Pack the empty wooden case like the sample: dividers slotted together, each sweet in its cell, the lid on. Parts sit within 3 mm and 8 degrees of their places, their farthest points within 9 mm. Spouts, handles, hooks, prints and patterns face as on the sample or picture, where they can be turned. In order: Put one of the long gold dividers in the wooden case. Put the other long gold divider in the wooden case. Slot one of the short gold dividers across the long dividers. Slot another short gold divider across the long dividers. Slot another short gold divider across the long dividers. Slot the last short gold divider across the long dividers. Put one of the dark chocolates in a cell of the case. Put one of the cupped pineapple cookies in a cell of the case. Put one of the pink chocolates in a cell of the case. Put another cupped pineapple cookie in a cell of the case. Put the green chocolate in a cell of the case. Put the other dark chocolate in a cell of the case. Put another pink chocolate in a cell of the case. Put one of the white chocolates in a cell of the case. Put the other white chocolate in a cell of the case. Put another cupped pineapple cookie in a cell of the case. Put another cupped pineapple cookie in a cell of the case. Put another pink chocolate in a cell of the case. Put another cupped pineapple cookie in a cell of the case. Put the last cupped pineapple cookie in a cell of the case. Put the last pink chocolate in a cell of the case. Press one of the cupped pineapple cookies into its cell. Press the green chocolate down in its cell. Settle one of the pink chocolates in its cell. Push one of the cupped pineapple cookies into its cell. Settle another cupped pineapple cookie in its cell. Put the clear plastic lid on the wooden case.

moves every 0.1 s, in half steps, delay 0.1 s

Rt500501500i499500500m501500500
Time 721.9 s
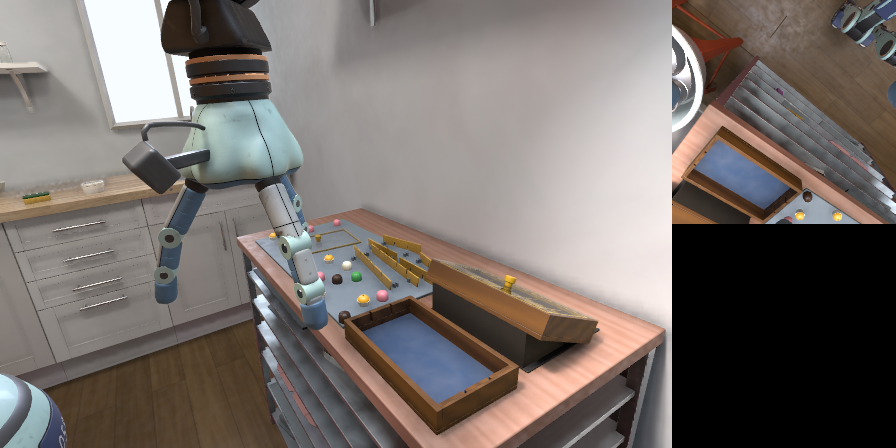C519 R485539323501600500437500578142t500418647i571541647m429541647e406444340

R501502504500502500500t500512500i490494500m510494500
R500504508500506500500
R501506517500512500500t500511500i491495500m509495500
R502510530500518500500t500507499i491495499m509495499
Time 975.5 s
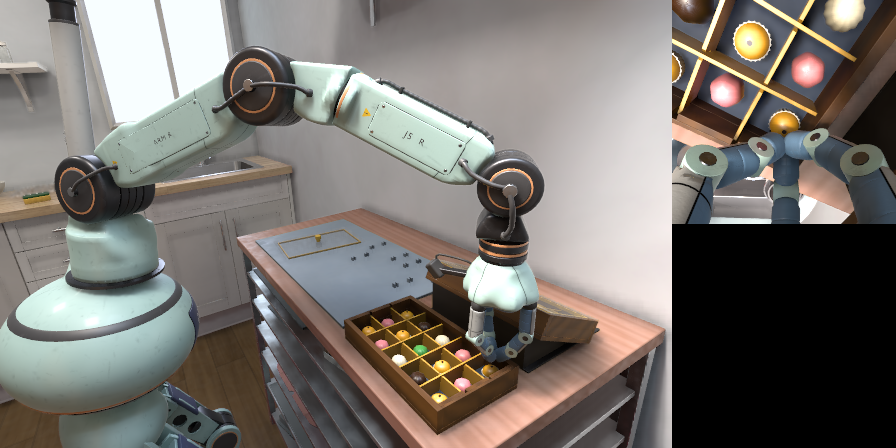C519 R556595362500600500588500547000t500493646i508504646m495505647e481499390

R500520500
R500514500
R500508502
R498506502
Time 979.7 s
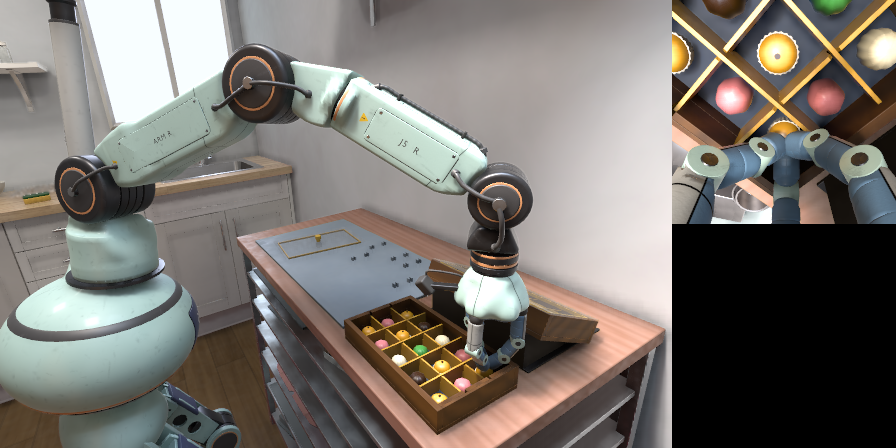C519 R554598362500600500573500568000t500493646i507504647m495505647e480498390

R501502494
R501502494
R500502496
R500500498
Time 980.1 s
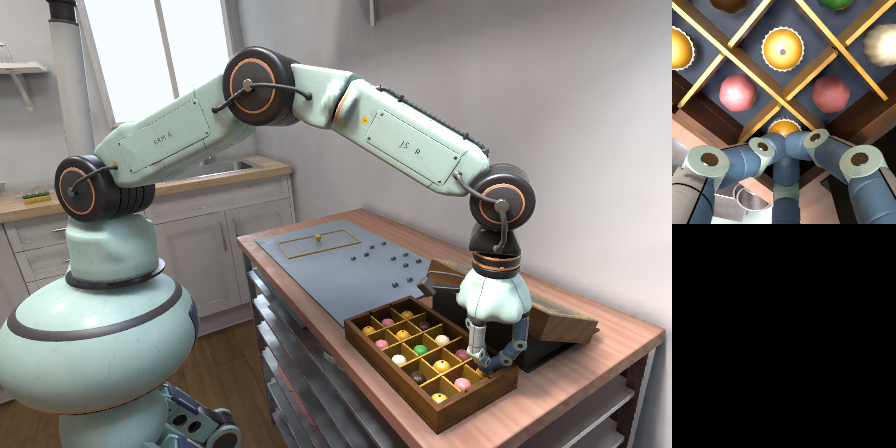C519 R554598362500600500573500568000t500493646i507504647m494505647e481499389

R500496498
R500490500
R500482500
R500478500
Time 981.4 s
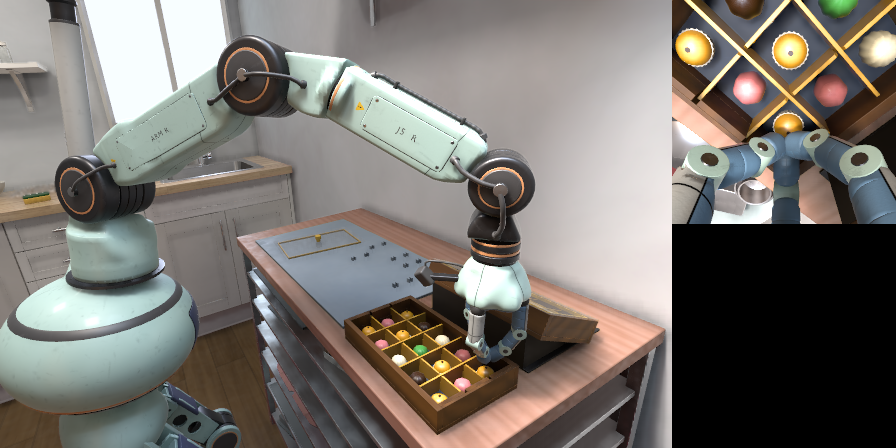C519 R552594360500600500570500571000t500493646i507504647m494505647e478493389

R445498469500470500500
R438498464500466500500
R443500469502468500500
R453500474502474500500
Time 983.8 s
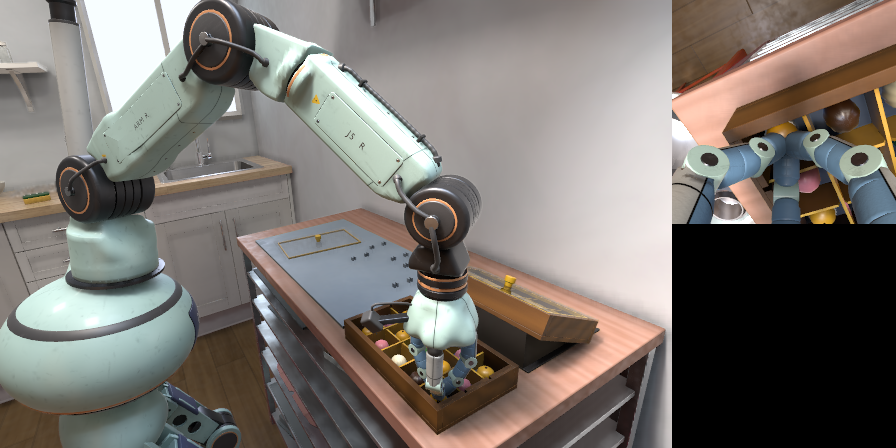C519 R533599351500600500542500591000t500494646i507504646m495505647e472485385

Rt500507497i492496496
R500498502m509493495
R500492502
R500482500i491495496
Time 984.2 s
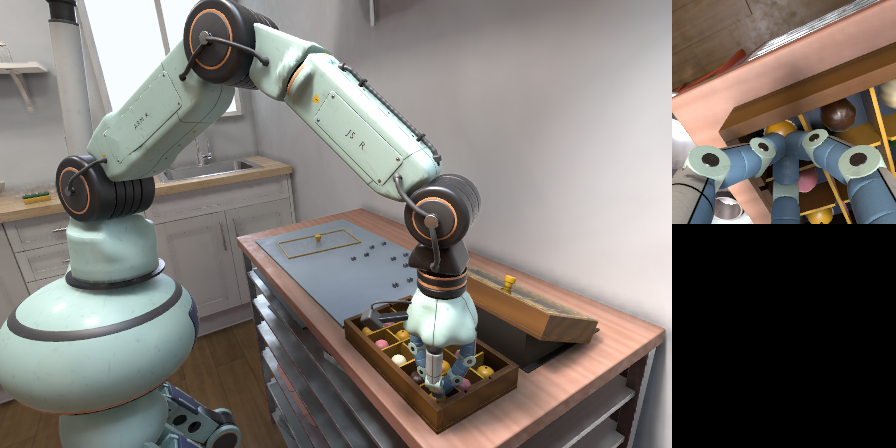C519 R533598351500600500542500591000t500494647i507504647m495505647e472485385

R500476500t500508496i490494494m511492493
R500480500t500509496i488494494m512492493
R502488500t500510495i488493493m513491492
R502494500t500511495i486493492m514491491
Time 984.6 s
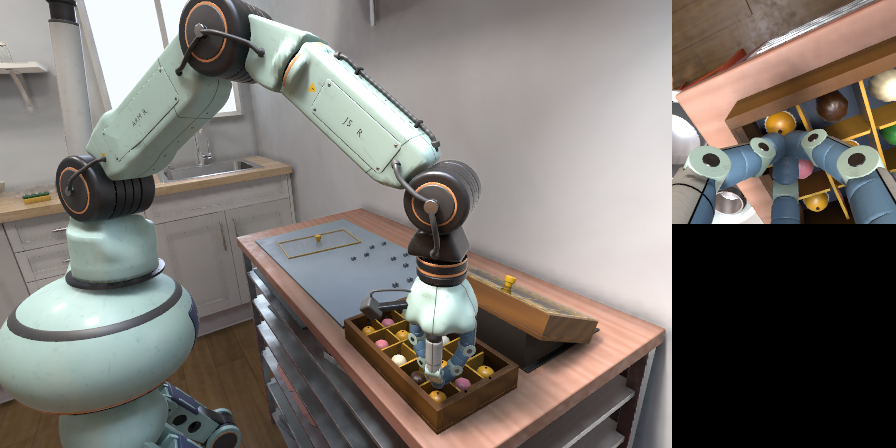C519 R533594351500600500542500591000t500494647i507504647m495504648e470482386

Rt500512494i486492491m515490490
Rt500513493i484492490m516489489
Rt500506497i492496496m508494495
Rt500503498i495498498m505496497
R497494506500498500500t500498499i500500499m500499498
R494488515500496500500t500489499i508505499m491504499
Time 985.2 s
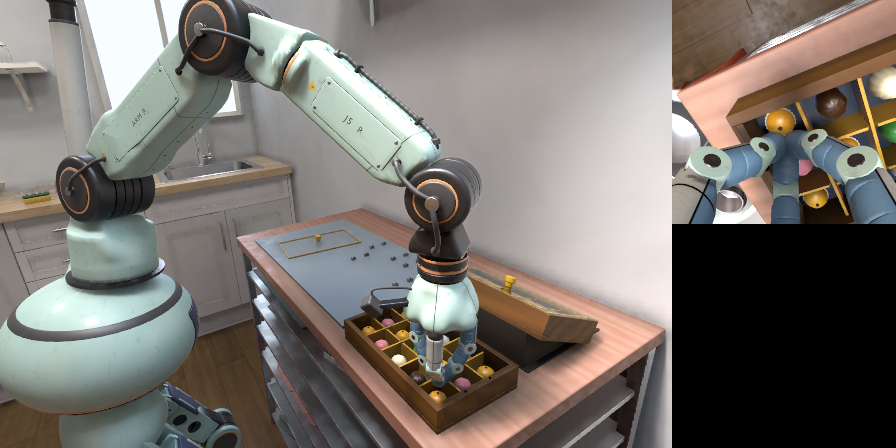C519 R533593351500600500542500591000t500493647i507504647m495505648e470482386

R489486537500494500500t500485499i513508499m486508499
R483490558500490500500t500485500m486508500
R474492577500486500500t500491500
R471496591500484500500
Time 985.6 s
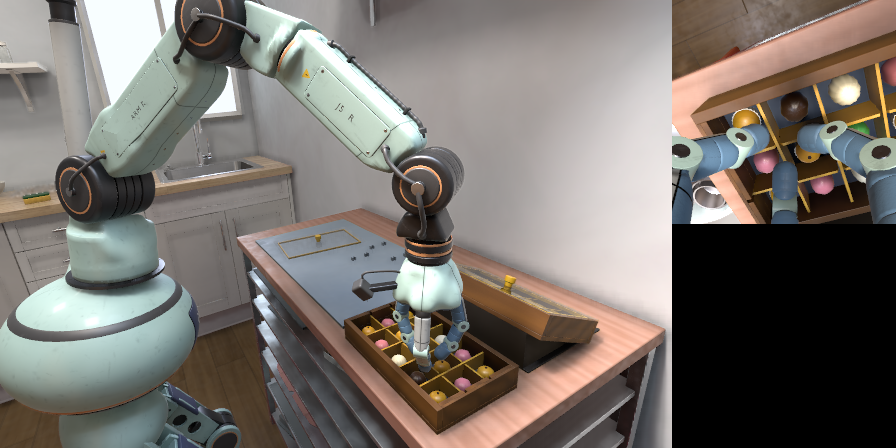C519 R530591361501600500536500593027t500478646i518510646m482511647e468477390

R470498597500482500500m499500500
R469500601502482502500t500501500
R469500601502482502500
R467500601500482500500
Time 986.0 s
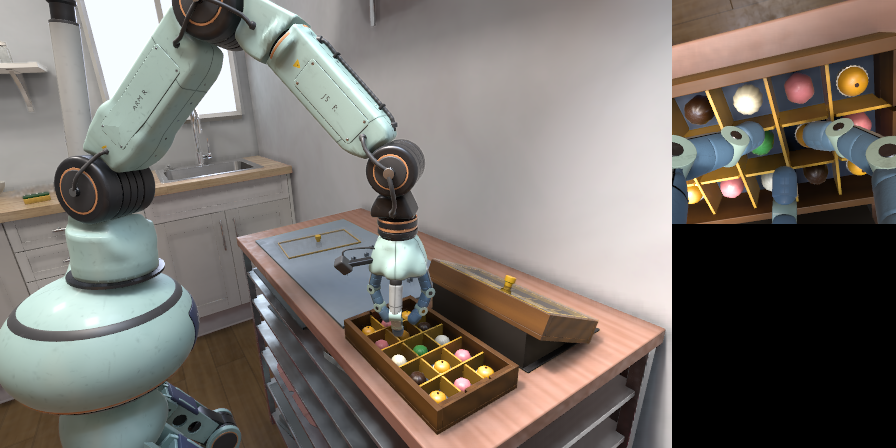C519 R523591386500600500521500598031t500477646i520512646m480512647e463468405

R467498601500482500500
R469498601502482500500
R469500601502480500500
R468500599502482502500
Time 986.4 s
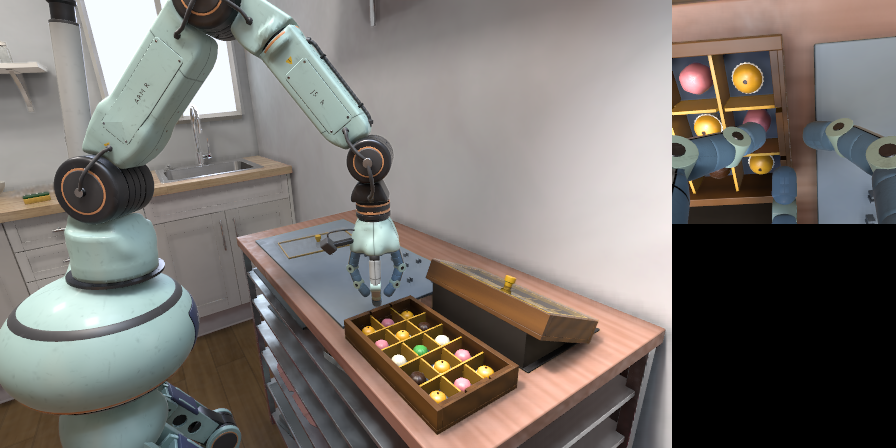C519 R516591408501600499507500600030t500477646i520512646m480512647e458462416

R468500599502482502500
R470500599500482500500
R469500601500482500500
R469500601502482500500
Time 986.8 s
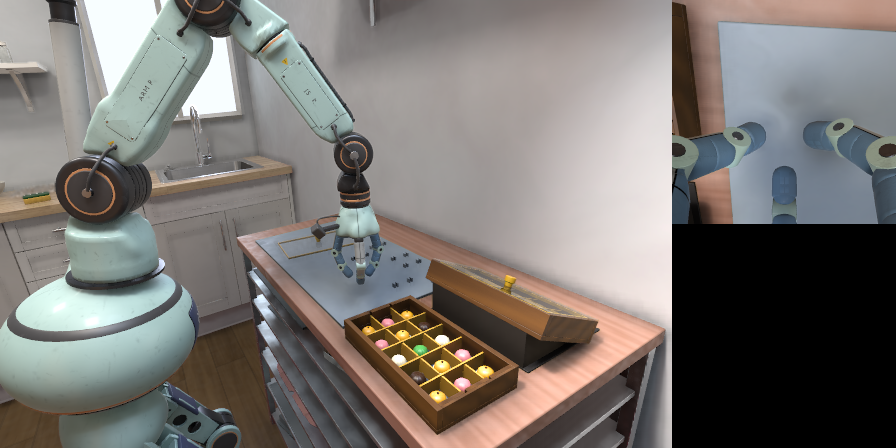C519 R509590430500600499493501600030t500477646i520512646m480512647e454460426

R469500601502482500500
R470500599502480500500
R469500601502480500500
R469500601502482502500
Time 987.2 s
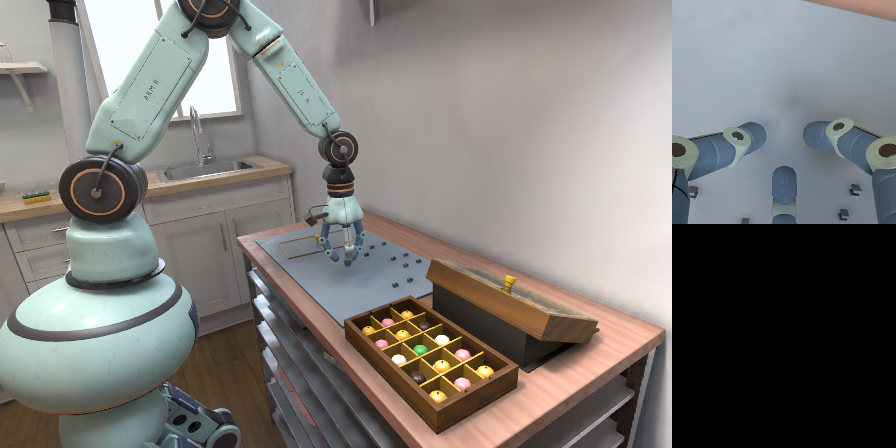C519 R502591450501600500481501598030t500477646i520512646m480512647e451459433

R470500599500482502500
R467500601500482500500
R469500601502482500500
R470500599502482500500
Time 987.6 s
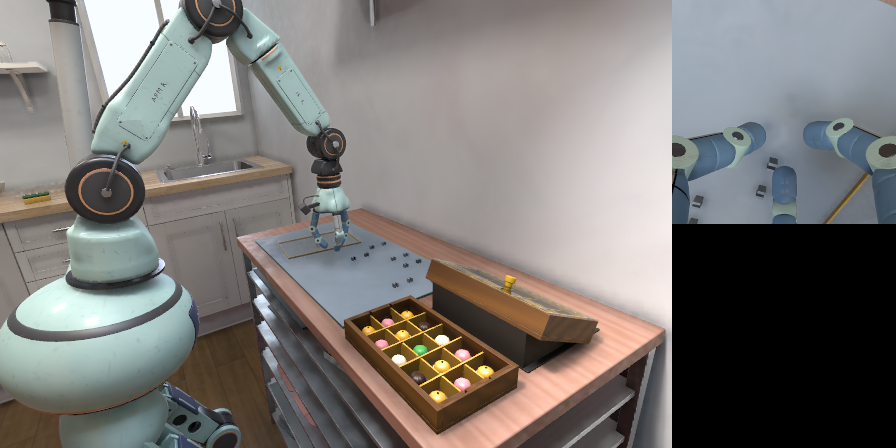C519 R494590475500600499466501594030t500477646i520512646m480512647e448461445

R470502599502482500500
R470502599502482500500
R470502599502482500500
R470502595502482500500
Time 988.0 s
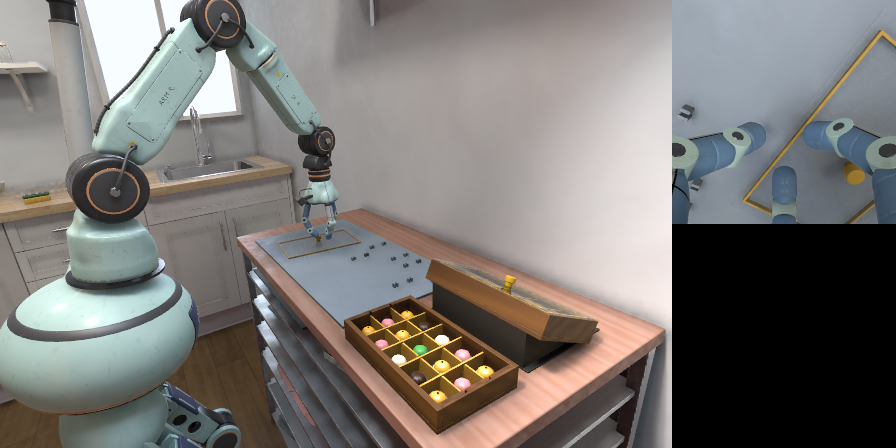C519 R488591494500600499454501589030t500477646i520512646m480512647e446464453

R476508584500488500500
R480512566500492500500
R487514541
R494514519
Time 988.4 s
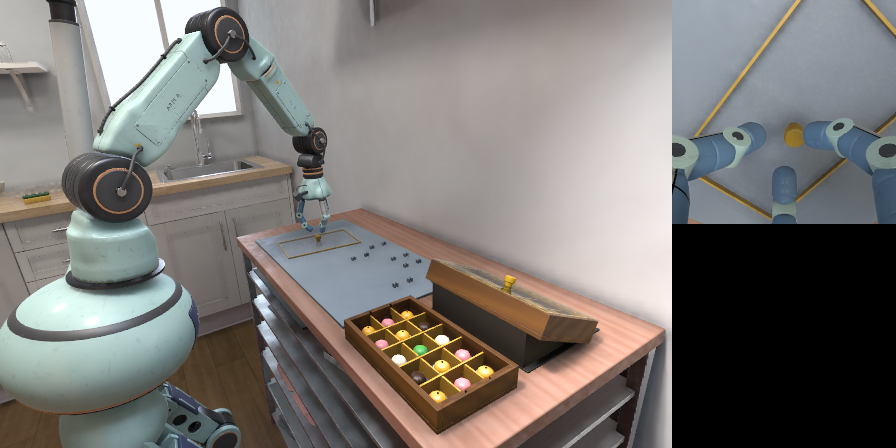C519 R483593511500600499447501585030t500477646i520512646m480512647e444469462

R499510508
hold
hold
hold
R498506500
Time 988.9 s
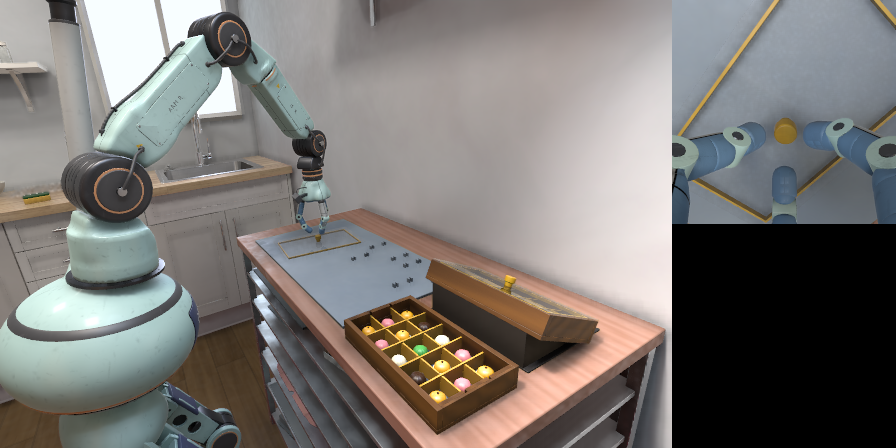C519 R483594513500600500447500585030t500477646i520512646m480512647e445470464

R498514500502500500500
R498520502
R500524502
R500518500
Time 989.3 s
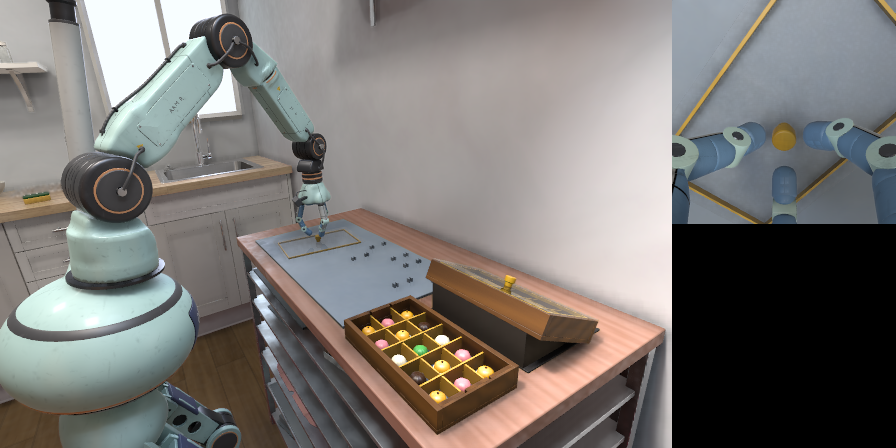C519 R482597513500600500447500585030t500477646i520512646m480512647e445471465

R500512500
hold
R500502500
hold
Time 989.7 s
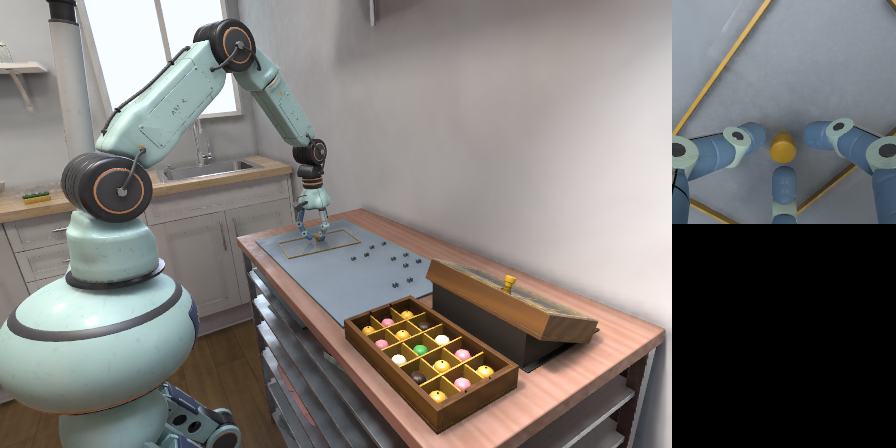C519 R482600513500600501447500585030t500477646i520512646m480512647e446473466

hold
Rt500504500i496498500m505497500
hold
Rt500504500i496498500m505497500
Rt500504500i496497500m505497499
Rt500504500i496498500m505497499
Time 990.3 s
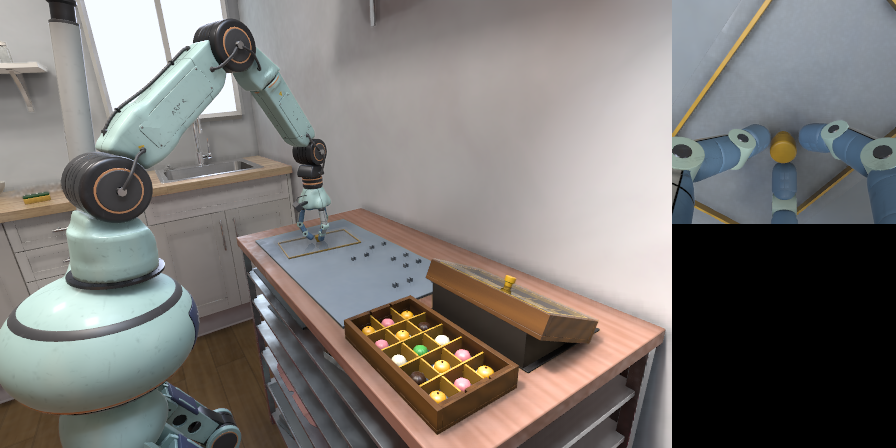C519 R482600513500600501447500585022t500481646i517510647m484509647e446473466

Rt500504500i496498500m505497500
Rt500502500i496498500m500499500
Rt500501500i499500500m501499500
Rt500509496i489493494m511493493
Rt500517491i480488486m522487485
hold
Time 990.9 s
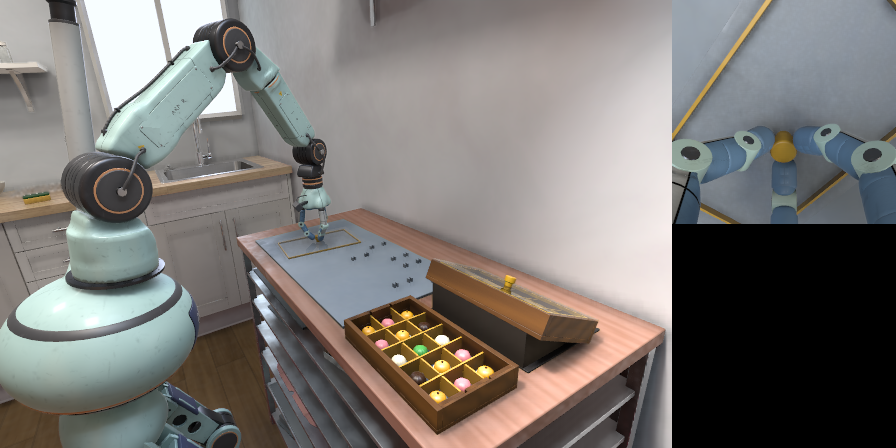C519 R482600513500600501447500585015t500484647i513508647m487508647e446473466

hold
Rm520488487
hold
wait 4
R500494500
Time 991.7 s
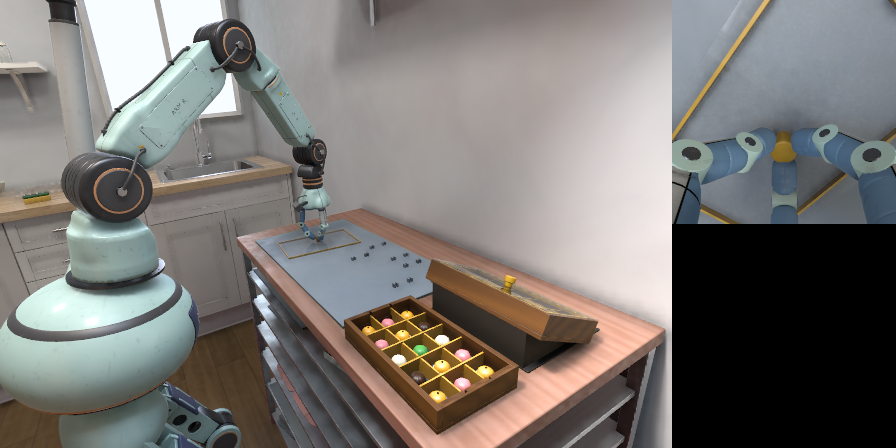C519 R482600513500600501447500585012t500485646i512507646m489507646e446473466

R500484500
R499470496
R498456488500504500500
R494450465500510500500t500517491i480488487m520487486
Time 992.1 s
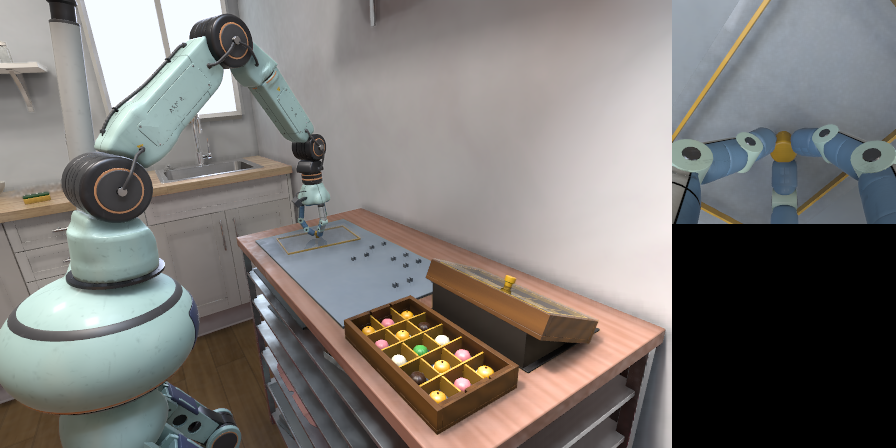C519 R482595512500600501447500585012t500485646i512507646m489507646e445471465

R492458437500516502500t500519489i478487484m523486483
R490470414500522502500t500521488i475486482m525484481
R490486400500528500500t500522487i474485481m526484480
R493494394498530500500
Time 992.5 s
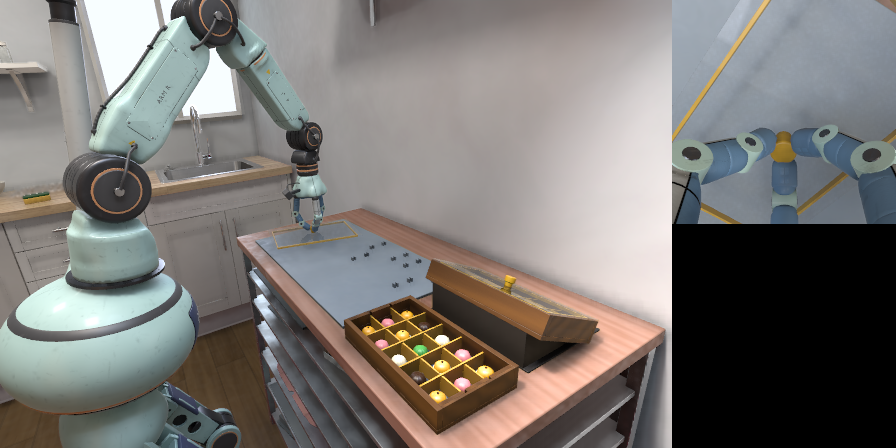C519 R480588497500600501460499591012t500486646i512507646m489507646e441462455

R495498391498530500500
R501500391498530500500
R505500394498530500500
R509498392498532502500
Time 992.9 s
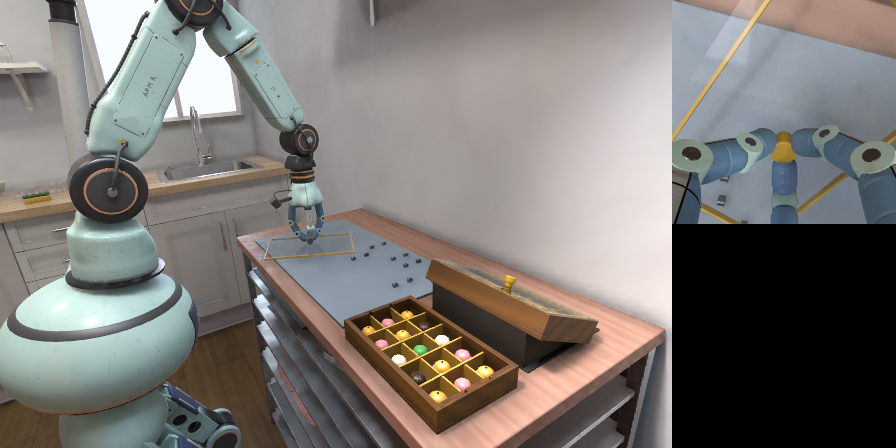C519 R480587473500600501482499598011t500486646i512507646m489507646e439455444

R515498395500532502500
R519500394500532500500
R525500394498532500500
R531498397498532500500
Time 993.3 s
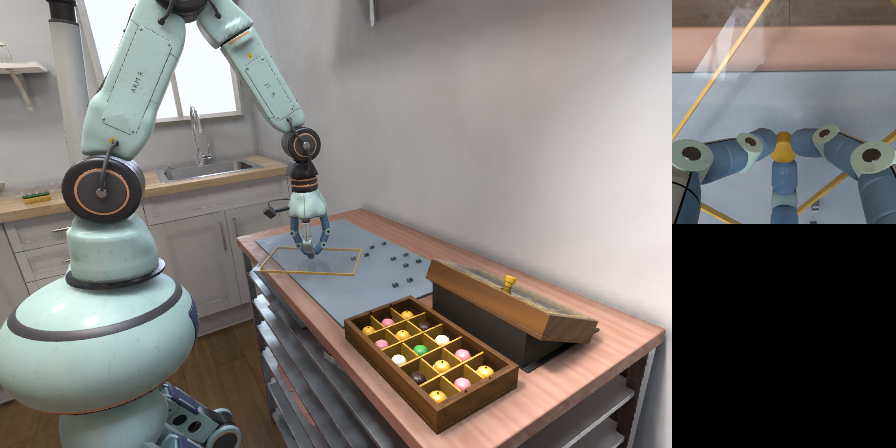C519 R484587450500600501506499600011t500486646i512507646m489507646e439452433

R535498399498532500500
R541500398498532500500
R544500403498532500500
R550500405498532500500
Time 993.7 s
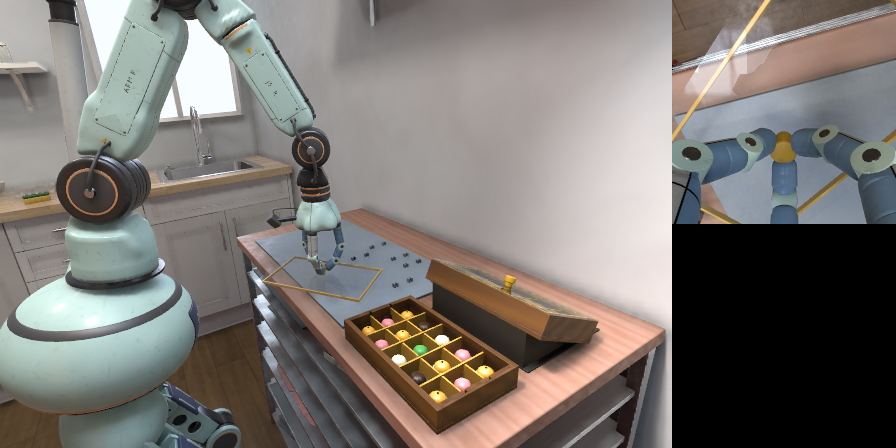C519 R492587427500600501530499595011t500486646i512507646m489507646e443452425

R556500406498532500500
R560500409498532500500
R563500411498532500500
R569500414498530500500
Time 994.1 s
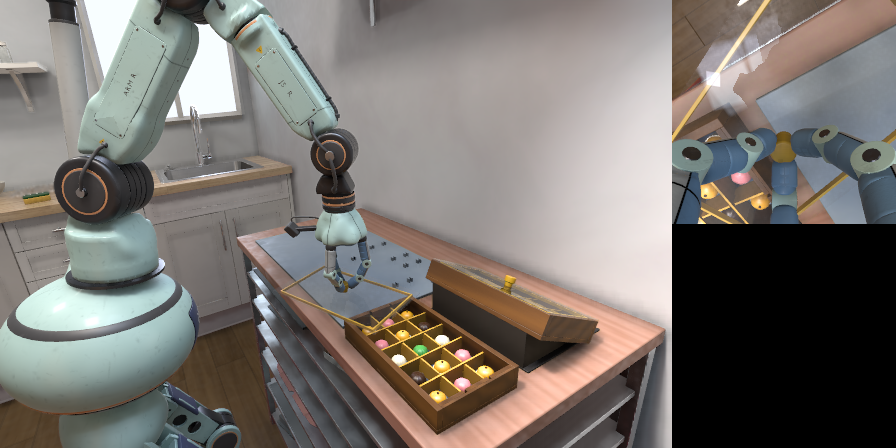C519 R506587404500600501555499583011t500486646i512507646m489507646e452457414

R573500416498530500500
R575500419498530498500
R574500422498530498500
R569504434498524500500
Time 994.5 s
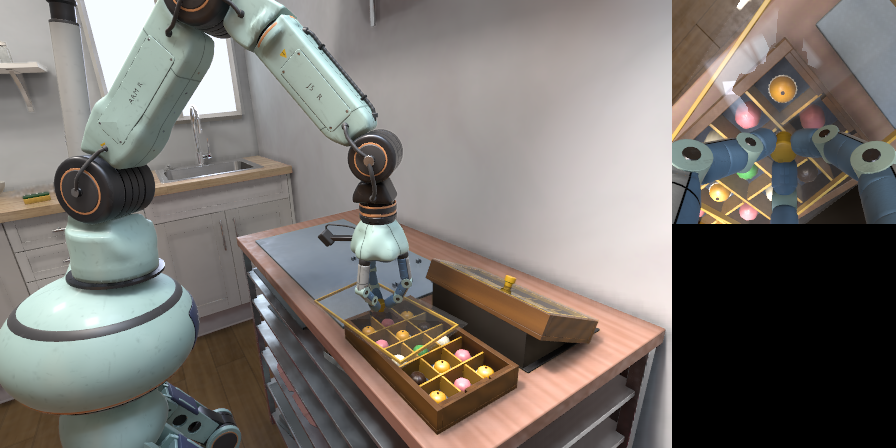C519 R520587388500600501571499571011t500486646i512507646m489507646e459463407

R561508447498516500500
R545510461498510498500
R527510477
R513508490
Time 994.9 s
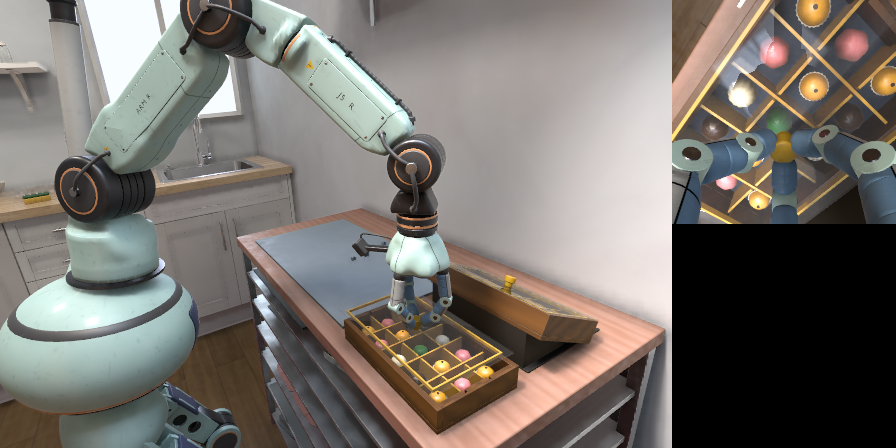C519 R532589377500600500579500562011t500486646i512507646m489507646e467472400

hold
R500500500i475484482m526483480
hold
hold
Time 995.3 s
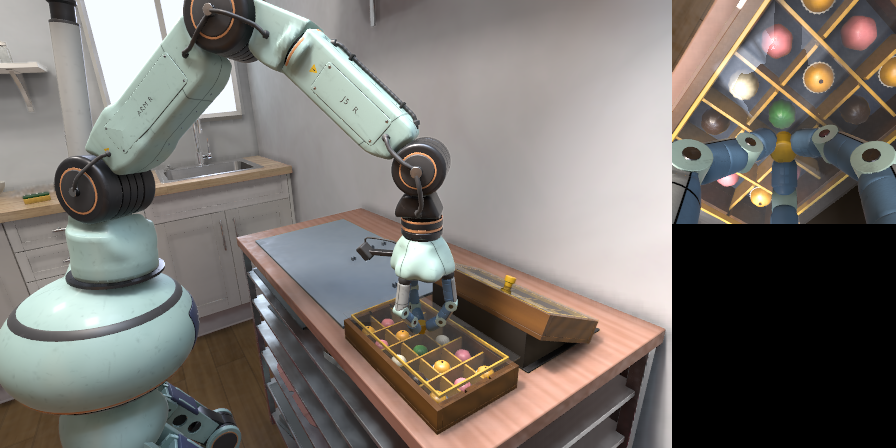C519 R533590377501600500578500562011t500486646i512507646m489507646e468474400

hold
R500500500498502502500
R500504500
R500506500498500502500
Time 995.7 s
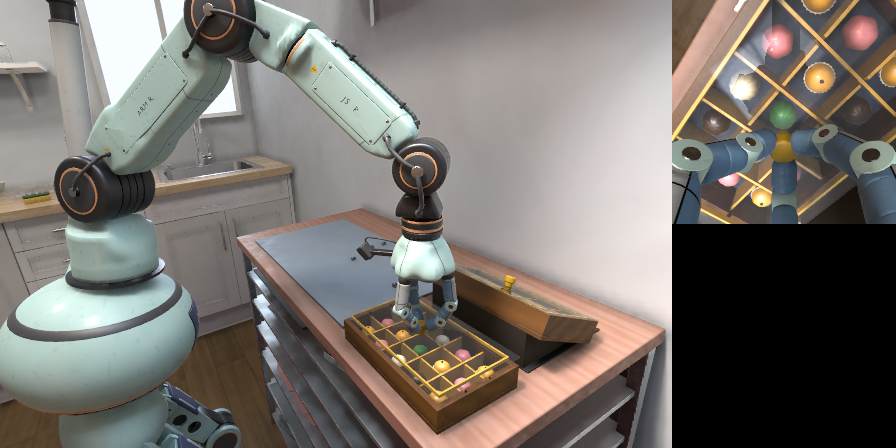C519 R533590377500600499579501561011t500486646i512507646m489507646e468474400

R500506500
R500506500
R500506500
R500508500
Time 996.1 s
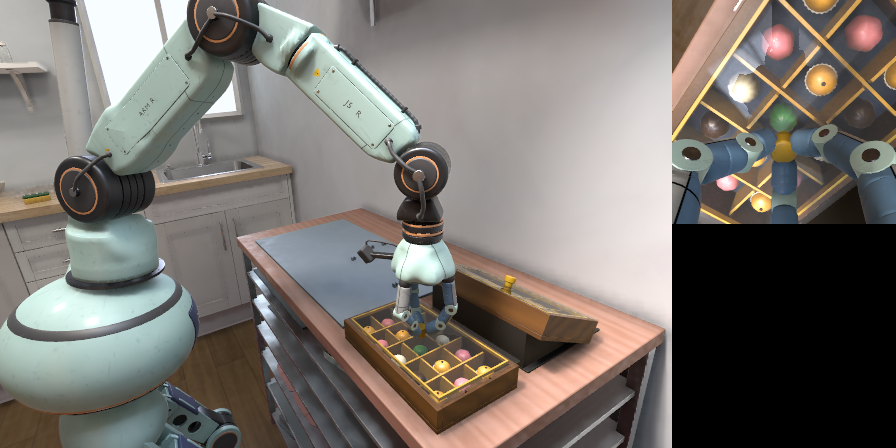C519 R533592377499600498579502562011t500486646i512507646m489507646e469475400

R500508500
R500508500
R500506500
hold
hold
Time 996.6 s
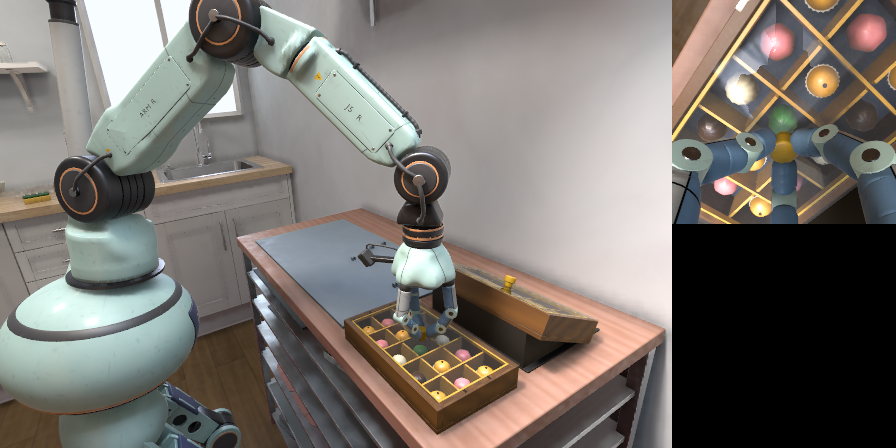C519 R533593377499600498579502562012t500485646i512507646m489507646e470476400

R500500500
hold
hold
hold
R500500500
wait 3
Rt500516491i482489488m519487487
Rt500505498i494496497m506496497
Rt500499500i501501500m499501500
Rt500497500i503502500m497502500
Rt500495500i505503500m495503500
Rt500489500i510506500m489506500
Rt500491500i508505500m491505500
